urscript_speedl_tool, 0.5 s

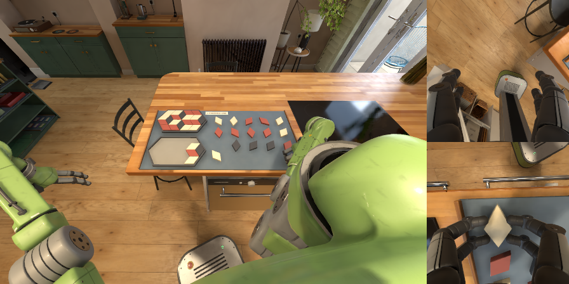R 417 704 414, 0 100 0, -100 0 1, 27, tips 18 -22 131, 18 21 131, -18 21 131, -18 -21 131. L -545 564 198, 0 100 0, 75 0 67, 126, tips 18 74 147, 18 -74 147, -18 -74 147, -18 74 147. Base. Head -25 53. Camera 718, 0 80 61, 100 0 0

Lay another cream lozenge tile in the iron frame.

speedl(in_tool([0.000, 0.002, -0.029, 0.00, 0.00, 0.00]), a=5) # right
rq_move(231) # right
set_thumb([0.000, 0.005, -0.002]) # right
set_index([0.000, -0.010, -0.006]) # right
set_middle([0.000, -0.010, -0.005]) # right
set_ring([0.000, 0.011, -0.004]) # right
speedl(in_tool([0.000, 0.000, 0.000, 0.00, 0.00, 0.00]), a=5) # left
rq_move(0) # left
set_thumb([0.000, 0.000, 0.000]) # left
set_index([0.000, 0.000, 0.000]) # left
set_middle([0.000, 0.000, 0.000]) # left
set_ring([0.000, 0.000, 0.000]) # left
set_base([0.000, 0.000, 0.000])
set_head([0.00, 0.00])
